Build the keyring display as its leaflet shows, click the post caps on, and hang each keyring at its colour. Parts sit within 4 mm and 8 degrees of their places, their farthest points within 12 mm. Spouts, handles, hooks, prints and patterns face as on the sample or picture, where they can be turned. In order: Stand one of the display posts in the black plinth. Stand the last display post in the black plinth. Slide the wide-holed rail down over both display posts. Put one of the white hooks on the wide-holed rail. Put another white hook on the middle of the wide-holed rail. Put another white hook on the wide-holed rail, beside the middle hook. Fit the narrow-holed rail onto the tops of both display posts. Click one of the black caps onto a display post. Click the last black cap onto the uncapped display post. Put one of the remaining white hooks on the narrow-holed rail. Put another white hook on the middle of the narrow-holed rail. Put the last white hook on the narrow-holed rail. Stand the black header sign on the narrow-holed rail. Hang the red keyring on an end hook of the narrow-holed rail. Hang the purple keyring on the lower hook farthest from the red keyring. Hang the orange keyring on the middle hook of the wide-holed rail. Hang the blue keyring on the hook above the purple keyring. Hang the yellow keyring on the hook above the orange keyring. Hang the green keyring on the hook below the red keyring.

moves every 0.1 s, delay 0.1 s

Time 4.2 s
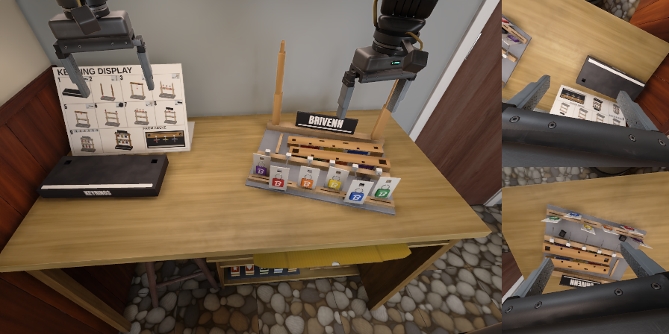C544 R561571367500600500403500477110e599495318 L434557364500600500403500477110e436499301 E487545

hold
R496505497 L501502500499499497500
R491512494501501500500 L502507500498497492500e485501501
R483523488502502501500 L504512500497495485500e471503501
R475531482504504501500 L506516500495494478500e458507501
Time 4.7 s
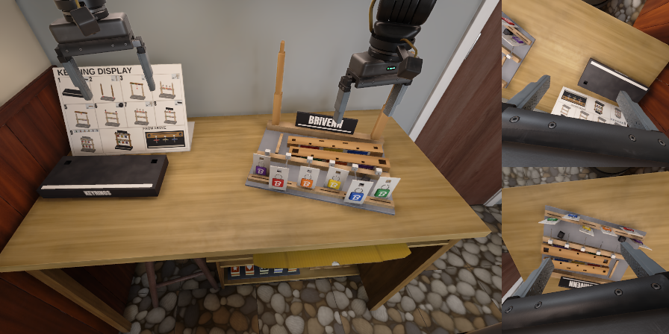C544 R559574365500600501403500478110e599496319 L435559364506600498403506475110e434500301 E487545

R470536476 L509518498493493473500e450514502
R470537473 L511517497492492470500e445520502
R475540472499499500500 L512515495491492469500e446528503
R481543474497497500500 L512513494490493468500e450536504
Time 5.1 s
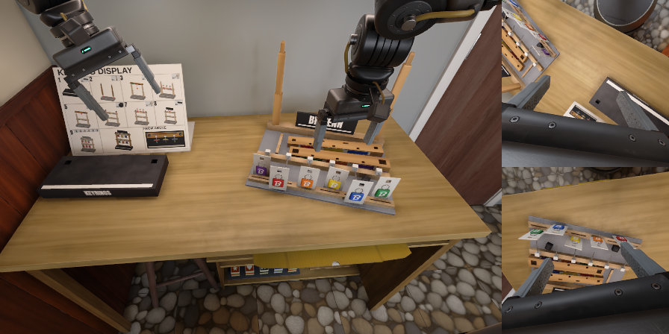C544 R549588356500600504402500481110e601501322 L439565364540591492414535464110e417504302 E487545

R488539479496496500500 L512512493490494468500
R494531486 L511511492490495467500
R497518492 L509512489491496467500e447556496
R499508496 L507513487492496467500
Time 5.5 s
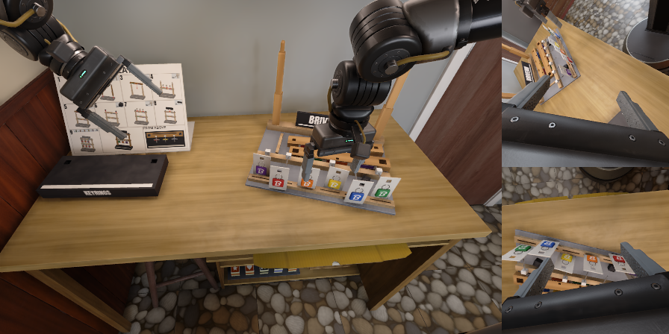C544 R544601349500600500403500477110e598508328 L443570361575565486438561452110e399519303 E487545

L505516485494495469500
L505520484496494471500
L506523484498493473500
R500500500 L508527483500490476500
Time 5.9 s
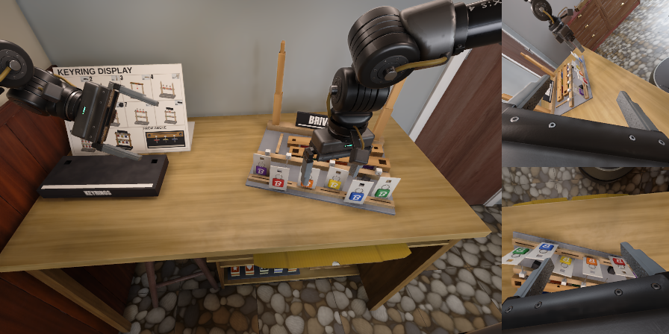C544 R544603349500600500403500477110e598509329 L446577355595530488469577444110e380547298 E487545

L510531482502488478500
L512534481502485480500
L516537479502482481500
L519540476502479483500
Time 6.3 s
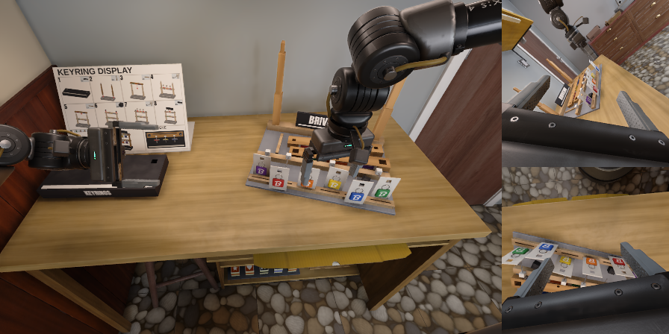C544 R544603348500600500403500477110e598509329 L450589349600503505501582443110e372585283 E487545

L520542472501475486500
L519544469499472489500
L515545465496469492500e519560408
L510545462493468496500e522546405
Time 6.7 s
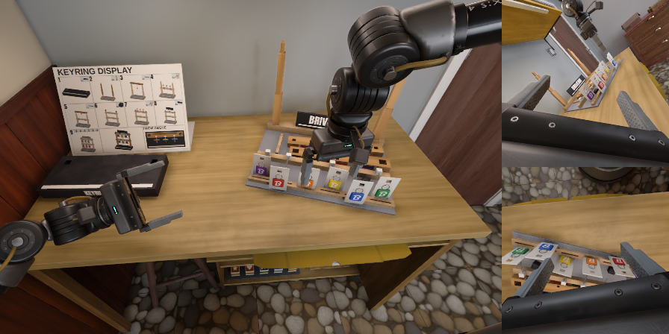C544 R544603348500600500403500477110e598509329 L457605338592486537533580449110e376617254 E487545

L503544458490469500500e522532405
L498544455487470503500e524521407
L492544451484472507500e522510410
L489543448482474509500e522500415
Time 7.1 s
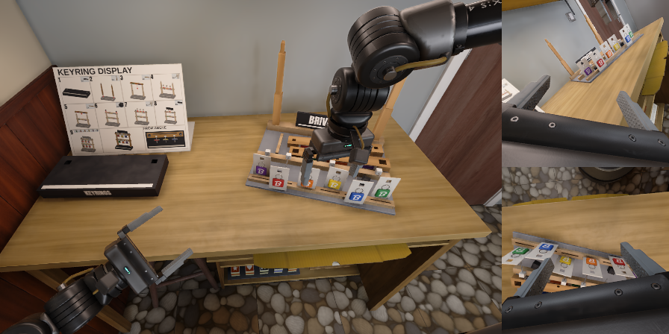C544 R544603348500600500403500477110e598509329 L458622323569494572551574456110e384631219 E487545

L486539448482478511500e516490425
L487534450482482511500
L489526459485488509500
L492519470489492506500
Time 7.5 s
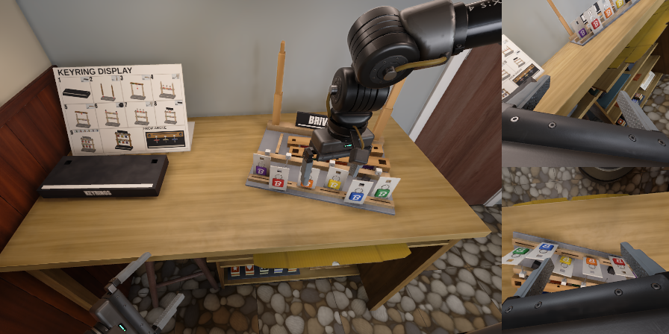C544 R544603349500600500403500477110e598509329 L452635303545521587554571454110e391629190 E487545

L496510484494496504500
hold
hold
hold
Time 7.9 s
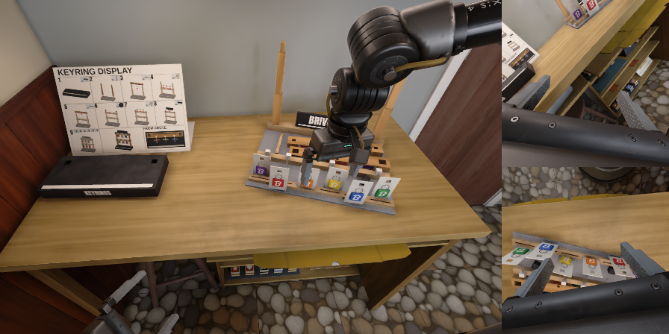C544 R544603348500600500403500477110e598509329 L451639297540530587553570452110e394626180 E487545

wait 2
R500498500 L500498500
R500494500e499492500 L500494500e500494500
R500488500e499487500 L500489500e501488500
R500483500e499482500 L500484500e501483499
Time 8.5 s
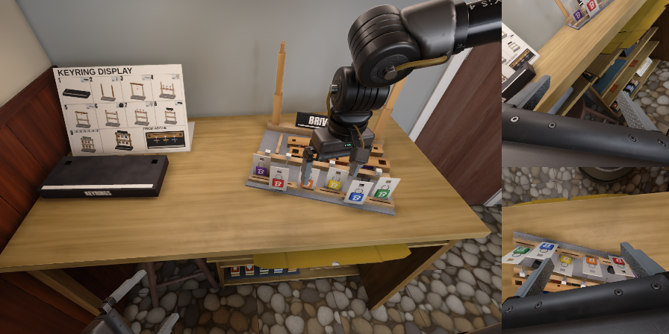C544 R544602348500600500403500477110e598510329 L451639297540530587553570452110e394627180 E487545

R500479500e499480500 L500480500e500480500
R500475500e500476499 L500474500e499477500
R500471500e500473499 L500470500e498476501
R500472500e500474499 L500472500e499476501
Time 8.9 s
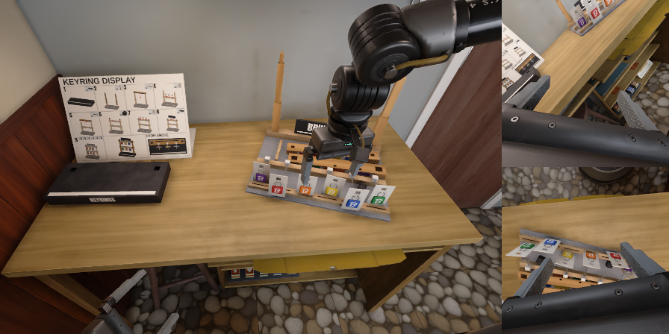C544 R544602349500600500403500477110e598510328 L451638297540530587553570452110e394627180 E487545

R500474500e500475500 L500475500e499476500
R500477500e500477501 L500477500e500476499
R500475500e500476500 L500475500e500476500
R500476500e500476500 L500476500e500476500
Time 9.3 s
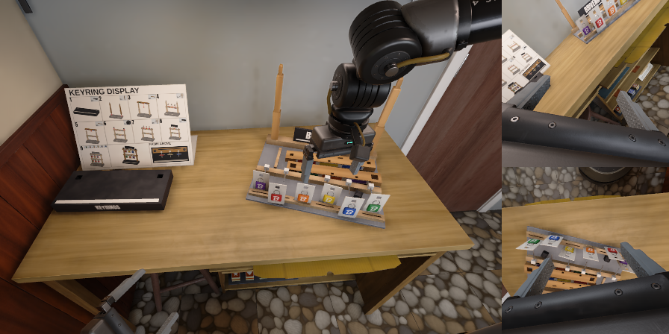C544 R544601349500600500403500477110e598509328 L451637297540530587553570452110e394627181 E487545

R500476499e500476500 L500476500e500476500
R500476499e499476500 L500476499e500476500
R500477500e499477500 L500477500e500477500
R500478500e499477500 L500478500e500477500
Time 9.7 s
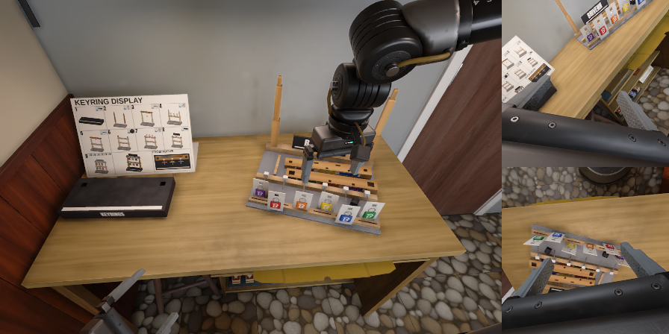C544 R544601348500600500403500477110e598509328 L451637297540530587553570452110e394627181 E487545

R500477500e500477500 L500477500e500477500
R500477500e500477500 L500477500e500477500
R501478500e500478501 L500478500e501477500
R501477500e500477501 L500477500e501476500
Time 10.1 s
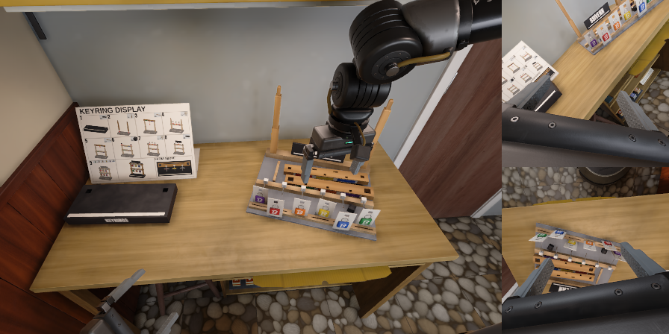C544 R544601348500600500403500477110e598509328 L451637297540530587553570452110e394627181 E487545

R500476500e499476501 L500476500e501475499
R500474500e499475500 L500475500e500475500
R500475500e499475500 L500475500e500475500
R500475500e499476500 L500475500e500475500
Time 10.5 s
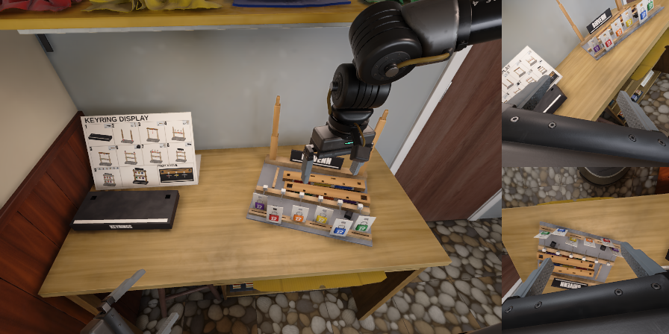C544 R544601349500600500403500477110e598509328 L451637297540530587553570452110e394627180 E487545

R500475500e499476500 L500475500e500475500
R500475500e499475500 L500475500e500475500
R500476500e499476500 L500476500e500475500
R500477500e499476501 L500477499e500476499
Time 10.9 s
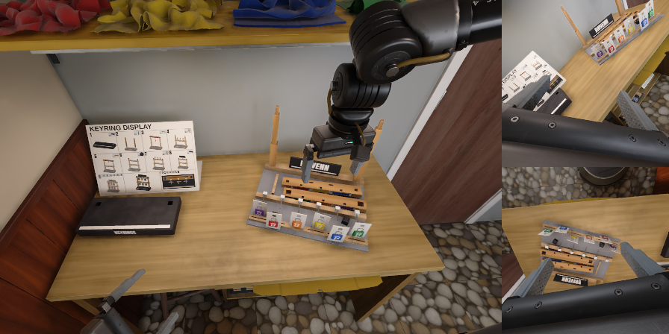C544 R544601349500600500403500477110e598509328 L451637297540530587553570452110e394627181 E487545

R500479500e499478501 L500479499e501477499
R500483500e499481502 L500483500e502478499
R500488500e499487502 L500488500e502484499
Le501492500
